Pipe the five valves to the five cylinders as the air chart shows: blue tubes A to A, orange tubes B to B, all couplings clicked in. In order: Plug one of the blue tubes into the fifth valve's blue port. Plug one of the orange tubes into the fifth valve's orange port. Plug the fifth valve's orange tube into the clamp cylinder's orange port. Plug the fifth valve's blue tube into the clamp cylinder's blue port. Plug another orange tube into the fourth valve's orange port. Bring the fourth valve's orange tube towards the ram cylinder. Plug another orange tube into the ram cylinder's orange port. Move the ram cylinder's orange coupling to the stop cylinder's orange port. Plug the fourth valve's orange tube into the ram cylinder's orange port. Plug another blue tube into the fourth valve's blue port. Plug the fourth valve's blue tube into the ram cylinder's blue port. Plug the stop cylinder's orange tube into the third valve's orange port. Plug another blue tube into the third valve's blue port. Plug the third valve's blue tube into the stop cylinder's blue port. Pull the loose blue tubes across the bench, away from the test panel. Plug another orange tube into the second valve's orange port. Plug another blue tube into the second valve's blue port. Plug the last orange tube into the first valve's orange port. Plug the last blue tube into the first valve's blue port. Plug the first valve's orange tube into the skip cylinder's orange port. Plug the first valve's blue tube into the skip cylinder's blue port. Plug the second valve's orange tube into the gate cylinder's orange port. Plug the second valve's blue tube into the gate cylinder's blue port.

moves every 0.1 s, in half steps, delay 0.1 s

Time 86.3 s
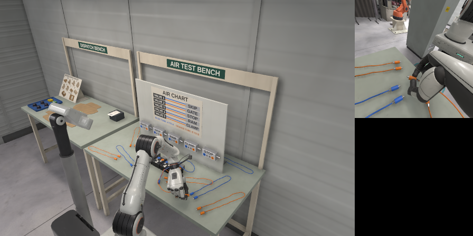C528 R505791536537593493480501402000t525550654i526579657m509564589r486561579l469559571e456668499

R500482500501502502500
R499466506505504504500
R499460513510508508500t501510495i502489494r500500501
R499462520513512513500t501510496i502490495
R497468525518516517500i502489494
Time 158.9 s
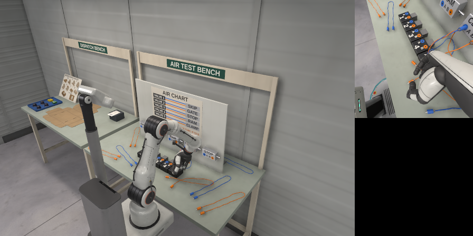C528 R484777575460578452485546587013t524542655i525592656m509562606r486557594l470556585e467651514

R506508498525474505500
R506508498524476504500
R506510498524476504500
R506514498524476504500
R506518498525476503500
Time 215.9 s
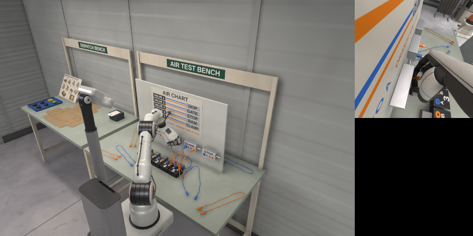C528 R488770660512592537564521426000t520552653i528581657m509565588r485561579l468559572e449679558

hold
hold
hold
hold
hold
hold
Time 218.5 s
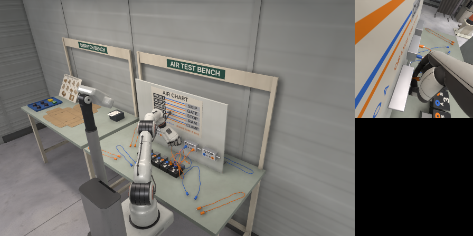C528 R489770659512592537564521426000t521552654i526580658m509565588r485561579l468559572e449678557

hold
hold
hold
hold
hold
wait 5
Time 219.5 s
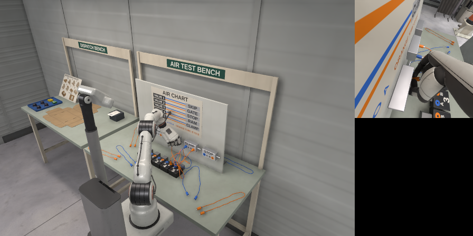C528 R489770659512592537564521426000t521551654i526580658m509565588r485561579l468559572e449678557

hold
Rt506520490i505479487m500499501r500500501l500500501
Rt505512494i503488492m500498506r500500504l501499502
R501498497t503500499i500501497m500497511r500497510l501499506
Rt503494501i499508499m499499514r500497508l502497511
Rt502493501i498509499r500498506
R501496497498500501500t501493501m500501507r500500504
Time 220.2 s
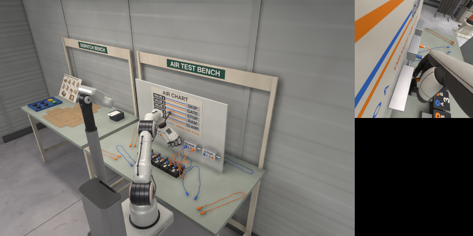C528 R489770659512592537564521426002t524549654i525585656m509562601r486558588l469556580e449678557

Rt502495501i500502500m500500503r500500503l500500502
Rt502496500r500500503
Rt502497501i500499500
Rr500499502
Rl501499501
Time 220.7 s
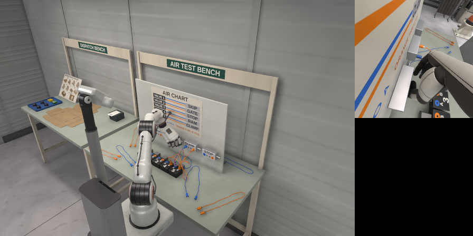C528 R489770659512592537564521426010t524544654i525589656m509562605r486558593l469556584e449678558

Rt502499501
R501498497500498500500
R497496492502494499500
R495496489502490499500t502500501
R494494487500486500500
R496494486500488500500t499502500
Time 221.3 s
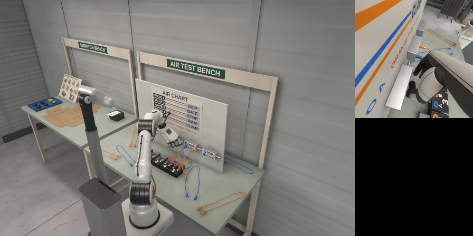C528 R488770658510592538568521430010t526543655i525589656m509562605r486557593l470555585e449675555

hold
hold
hold
Rt500504499i501496500
Ri501495500
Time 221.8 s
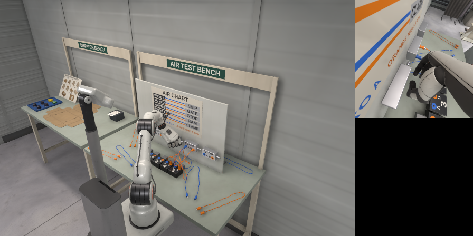C528 R488769657509592538571521433008t525545655i525589656m509562605r486557593l470555585e448673553

R501498497t500504500
Rt500503500i500495500
Ri500495500
Rt499503500i500495500
Rt500503500i501495500
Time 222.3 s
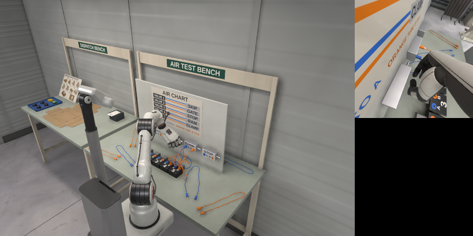C528 R488769657509592538571521433000t525551655i526581657m509562605r486557593l470555585e448673553

Rt500504500i501495500
Rt500504500i500495500
Rt500504500i500496500
Rt500504500
R502498499t500504500
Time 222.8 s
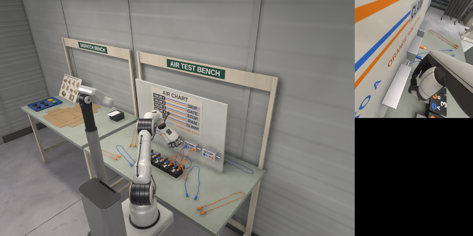C528 R488769657509592538571521433000t524556655i526575657m509562605r486557593l470555585e448673553

R503498501t501503498i501495497m500500499l500501499
R502498499t500502498i500496498m500499495r500500496l501500496
Rl501500496
Rt500502499i500497499m500500495r500500496l501501496
Rm500500496r500501496l500501497
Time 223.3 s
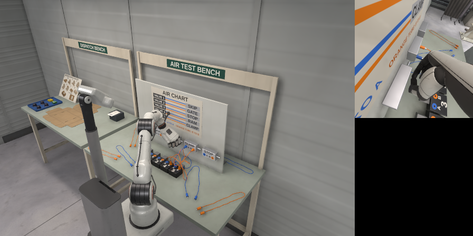C528 R488769657509592538571521433000t524557654i527574657m509561601r486557590l470555581e449673553

R503494493501500497500t500501499i500499499r500501498
R510488482500498493500t500495500i500506500m500500502r500500501l501500501
R518480469497498485500t500488501i499514500r500500503l501499503
R529470453496498476500t500485502i498517500r500500506l500499505
R539466442496498472500t500489501m500500503r500500503l500500503
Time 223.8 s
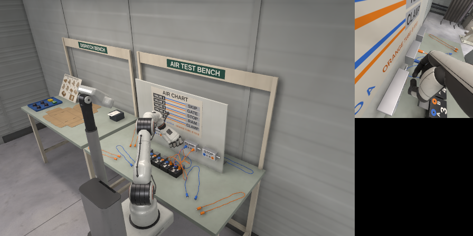C528 R490767654514592538573516434000t524552655i526580657m509561600r486557589l470556581e448670551

R549466432497496469500t500495499m500500503r499500503l500500502
R559470426494494468500m500500503
R565474424492490469500t500500499m500501503r500500501l500500501
R571480423491486472500
R574486423490480478500
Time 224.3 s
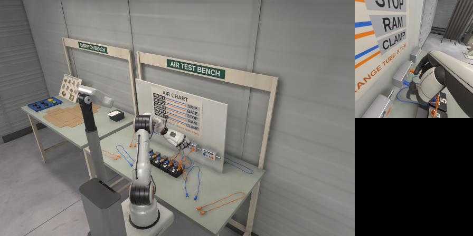C528 R507759634537586536580491440014t524541654i525592657m509562605r486557594l470556585e448660539

R574492423486478483500
R571498426484476486500
R569502427482474490500
R566504426480474491500
R561506429480474491500
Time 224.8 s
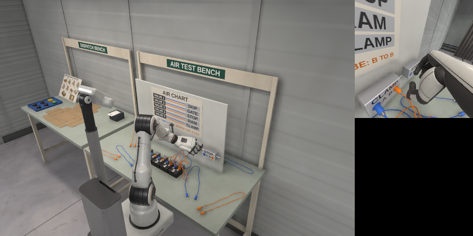C528 R527758614539586534589474463014t524541654i525592657m509562605r486557594l470556585e452651523

R559508429478474492500
R556510428475476495500
R555512426475476497500
R555516424476478499500
R557522418476480504500
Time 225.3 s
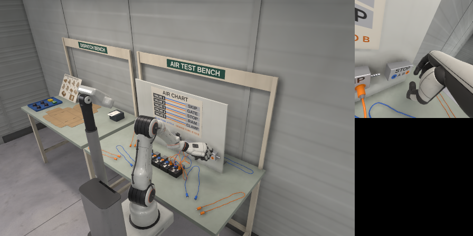C528 R540761597536590525593466490014t524541654i525592657m509562605r486557594l470556585e455647510

R557528415477480508500
R555532412479480511500
R549536411481482515500
R544538410483482518500
R541542412487480520500
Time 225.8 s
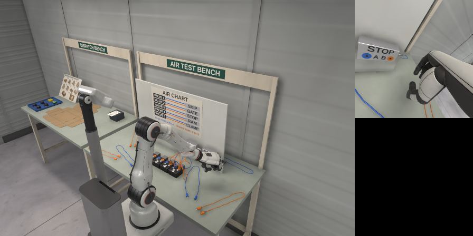C528 R555771572521597510596477518014t524541654i525592657m509562605r486557594l470556585e458646502

R531542416491478520500
R522542419493476519500
R514540422494474520500
R507540426498474518500
R499534432500474519500
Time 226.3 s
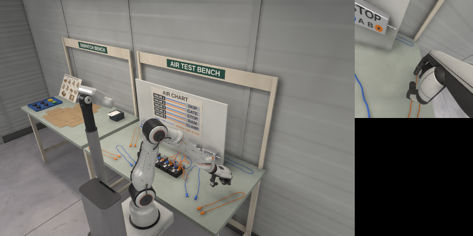C528 R561782552502600506592496539014t524541654i525592657m509562605r486557594l470556585e466647498

R492532436504472517500
R487528439504470514500
R482526443506468513500
R479520445506468513500
R475518447506468513500
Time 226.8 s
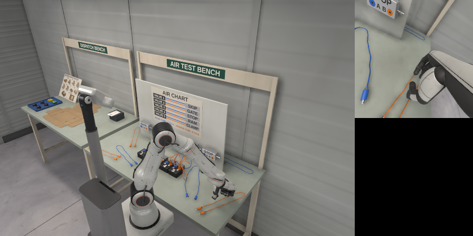C528 R557791534485599507575507566014t524541654i525592657m509562605r486557594l470556585e477649493

R471516452508468512500
R470514453509468511500
R468510454509468511500
R466508455509466511500
R463508457509466511500
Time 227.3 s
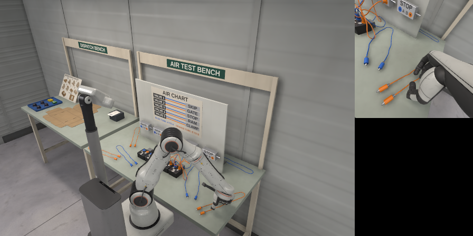C528 R549795521474596508551507586014t524541654i525592657m509562605r486557594l470556585e486653487

R463506457509468511500
R467504464508472509500
R473502472507478507500
R478502481506484506500
R486500485505488504500
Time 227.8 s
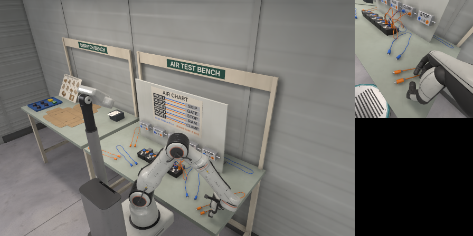C528 R540796511466594508527501596014t524541654i525592657m509562605r486557594l470556585e493658481

R492500491
R495500496499496503500
hold
hold
hold
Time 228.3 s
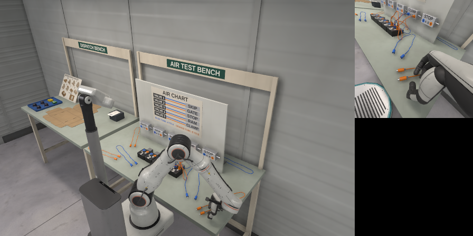C528 R538796510464593508522500598014t524541654i525592657m509562605r486557594l470556585e494659480

hold
R498498501
R497498502
R497500502
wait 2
R498498501
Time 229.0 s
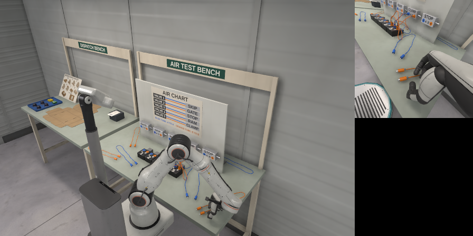C528 R538796510464593508522500598014t524541654i525592657m509562605r486557594l470556585e494659480

R492498503
R474502505
R461506506502498499500
R461512506
R468516506
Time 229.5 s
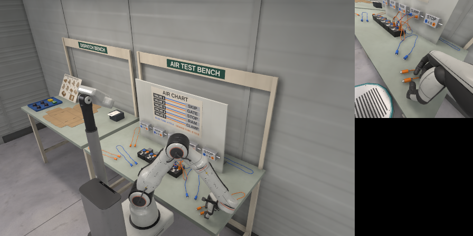C528 R533797511464593508521500598014t524541654i525592657m509562605r486557594l470556585e493658481

R479522504
R488522503
R494518502
R497512499
hold
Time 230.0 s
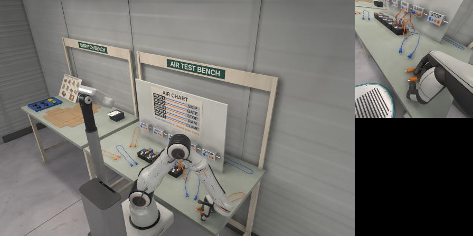C528 R528803512464593508521499598014t524541654i525592657m509562605r486557594l470556585e494659481

R500502500
Ri500499500
hold
hold
hold
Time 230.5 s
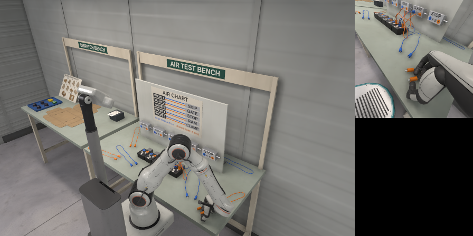C528 R528803512464593508521499598014t525541654i525591656m509562605r486557594l470556585e495659481

Rt500504500i500496500
Rt500505500i500495500
hold
Ri501495500
Rt500502500i501495500
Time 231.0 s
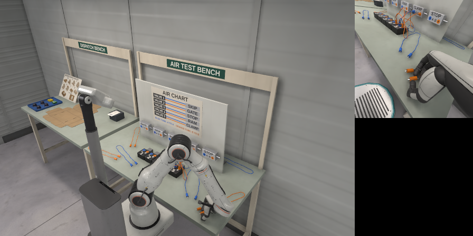C528 R529803512464593508521499598008t525545654i525587656m509562605r486557594l470556585e495659481

hold
Rt499503500i500495500
Rt499503500i500495500
Rt499500500i500499500
Rt500505498i501495497m500500498r500500498l501500498
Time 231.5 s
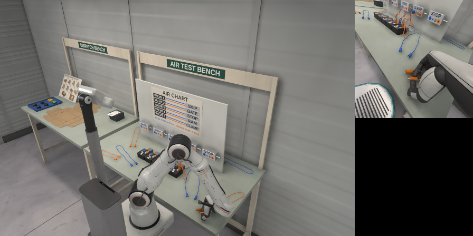C528 R529803512464593508521499598002t525548655i526581657m509562605r486557594l470556585e495659481

Rt501510496i502491495m500499495r500500496l501500496
Rt501511496i502490495r500500496
Rt501506498i501494498m500500495r500500496l501501496
Rt500504499i500496499m500500495r500500496l501501496
Rr500500496
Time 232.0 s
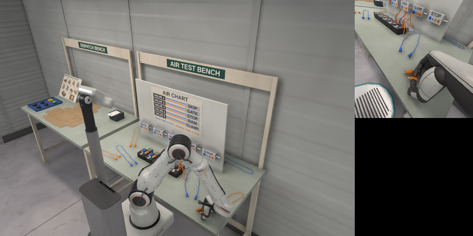C528 R529803512464593508521499598000t525550654i526580656m509562599r486557589l470556580e495659481

Rt500506498i501494498m500500496r500501496l500501497
Rt500507497i501493497m500500496r500501496l500501497
Rt501509496i502492496m500500496r500501496l500501497
Rt501510496i502491496m500500496r499501496l500501497
Rt501511495i502490495m500501497
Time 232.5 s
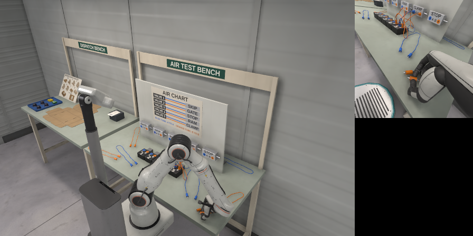C528 R529803512464593508521499598000t525550654i526579656m509562593r486558582l470558575e495659481

Ri501489495r499502498l500501498
Rm500502498l500501499
Rr500502499
hold
Rt502516493i503486493
R500494500t502521490i504481489
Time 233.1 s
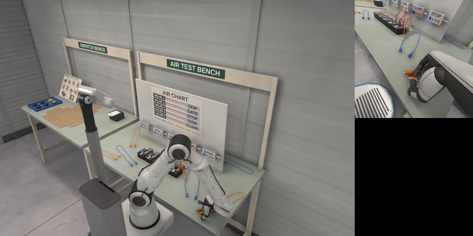C528 R529803512464593508521499598000t525550654i526579656m509564589r486560580l469559572e495659481

R500486500t502522489
R497478499t502519491i503483491
R497470499t501514494i502487494m500501498r499502498l500501499
R500460500t501510495i502491496
R500458500m500500499l500500499
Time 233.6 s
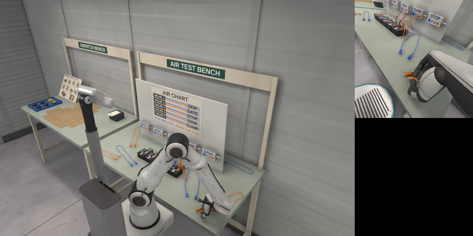C528 R528799512464593508521499598000t525550655i526578656m509564589r486561579l469560572e491657481

R497464499m500500501l501499500
R497472499t501511495r500500501
R498484501m500500501
R500494500l501500501
R500498500
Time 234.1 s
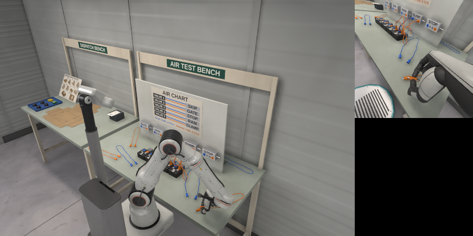C528 R528791512465593508521499598000t524550655i527578656m509565588r485562579l468560572e485653482

hold
hold
R505500508498506501500
R514500517494514502500
R523500528491522501500
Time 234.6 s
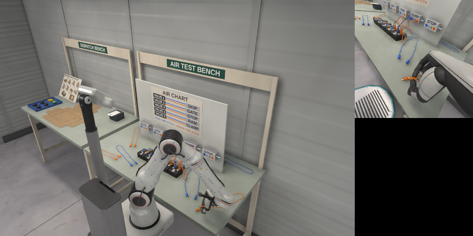C528 R530791513464593508524501597000t524550655i527578656m509564588r485562580l469560572e485653482

R526498536491528501500t501512495i501490495
R529498541491532501500t502514493i502488493
R531496544493534500500t502516492i502486492
R532494546494536502500t502518491i503484491
R530494547494536502500t503520490i504482490
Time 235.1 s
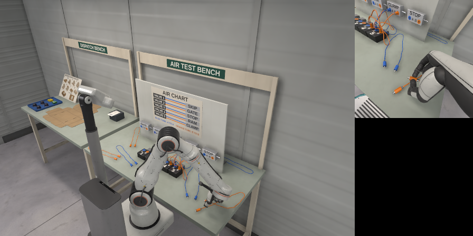C528 R537790522464593510547509588000t525550655i526578656m509564588r485562580l469560572e482652486

R528494551496538500500t503522488i504481488
R526492552497538499500
R525490553497538499500
R523490554498538501500
R521488558500538500500
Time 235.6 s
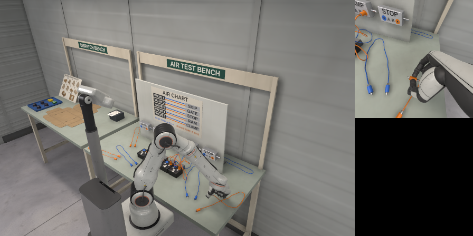C528 R545789536466592518573514566000t525550655i527578656m509564588r485562580l469560572e478650491

R519486559502536499500
R516484561502536499500
R515482564503538498500
R511482564506536498500
R505480566506536498500
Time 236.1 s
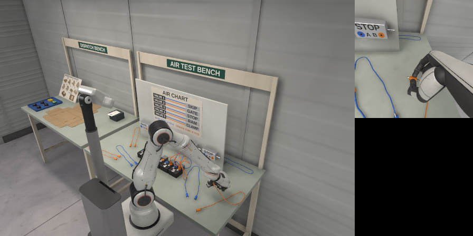C528 R551785555474591531593514535000t525550655i527578656m509564588r485562580l469560572e473648496

R503478572506536498500
R499476572508536497500
R494474575509536496500
R486472578509534496500
R478468581509534496500
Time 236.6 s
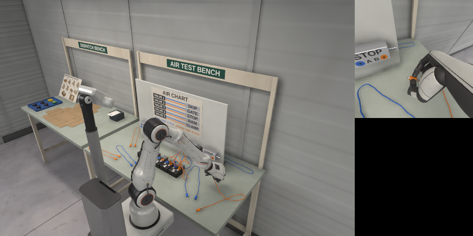C528 R552781573486589543599513506000t525550655i527578656m509564588r485562580l469560572e467647501

R469464582509534496500
R458464582509532496500
R448466581508530495500
R438466581508528495500
R430466579508526497500
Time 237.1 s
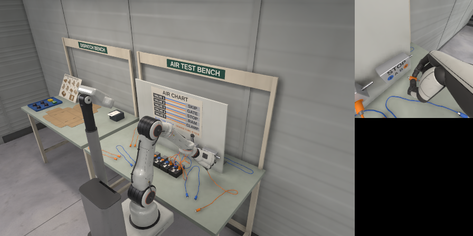C528 R544772596504585552597510476000t525550655i527578656m509564588r485562580l469560572e460647507

R425468575506522498500
R421470573504520500500
R419472569503518501500
R416474569501518502500
R416480566500518504500
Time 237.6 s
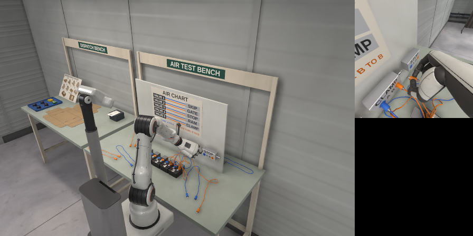C528 R523763616519582554589509454000t525550655i527578656m509564588r485562580l469560572e454648515

R414486565499518506500
R412498562497518509500
R413508557494518513500
R414520551494516516500
R413528547493516519500
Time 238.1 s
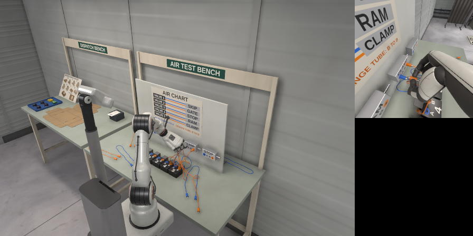C528 R497761634524586546576513436000t525550655i527578656m509564588r485562580l469560572e448654530

R423532536493514519500
R436528527495510518500
R454522518497506514500
R469516511498504511500
R483508504498502508500
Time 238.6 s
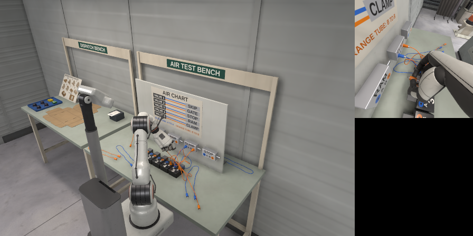C528 R478769642517591539566519427000t525550655i527578656m509564588r485562580l469560572e443664544

R494504502
R498500501502500503500t502518491i503484491r500500499
Rt501514494i502488494m500500498r500501498l500500499
R502496496t501510496i502491496m500500499r500500498
Rr500500499
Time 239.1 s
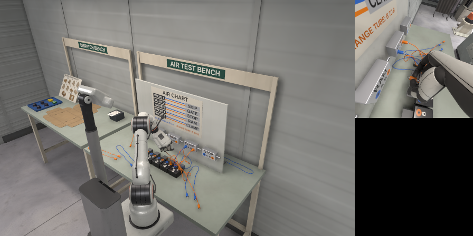C528 R476770643514591538564521426000t525550655i526578656m509564588r486562579l468560572e443665545

Rt501511495m500500501
hold
hold
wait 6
R510498508498500501500
R520496520497500502500
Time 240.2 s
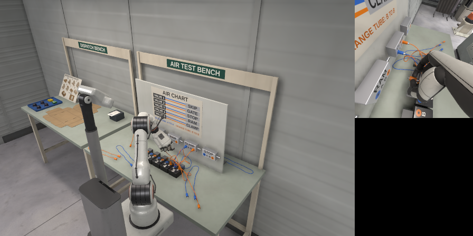C528 R476770642514591538564521426000t525550655i527578657m509564588r486562578l468560571e443665545

R532498531495500503500
R537498538
R536498537499500503500t502512494i501490494m500500501r500500501l501500501
R528496529t502514493i501488493
R519496519t502516492i502486492
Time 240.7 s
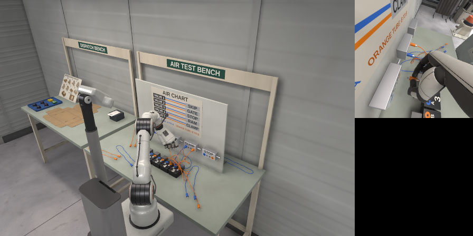C528 R484770651511593535564520425000t525550655i527578656m509564588r486562578l468560571e447672553

R513496513t502518491i503484491
R509498506t502514493i502488494m500500499r500500499
R508498505t502511495i502491496
R506498506
R505498504
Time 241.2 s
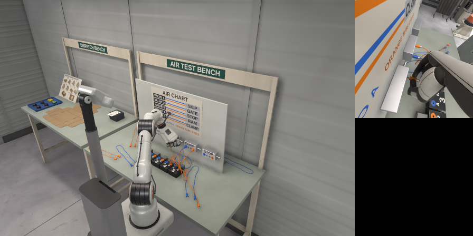C528 R487770655511593536564521426000t525550655i526578656m509564588r486562579l468560572e449675555

R508498505t502513494i502489494m500500501
R509498506t502515493i502487493
Rt503517491i503485491
Rt504519490i503483490r499500500
Rt504521489i503481489
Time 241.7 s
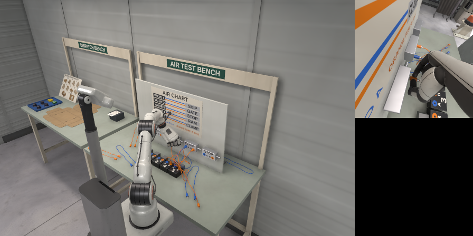C528 R488770656511593536563521426000t524550655i527578656m509564589r486562579l468560572e449676556

Rt504522489i500480488
hold
Rt506522489
hold
hold
R506498501
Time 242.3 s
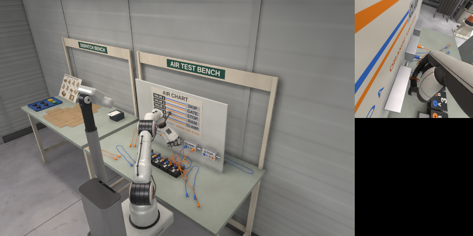C528 R488770657511593536564521426000t523551655i526578656m509564589r485562579l468560572e449677556

R508498505
R509498506
R511498510
R512500511
R510500512
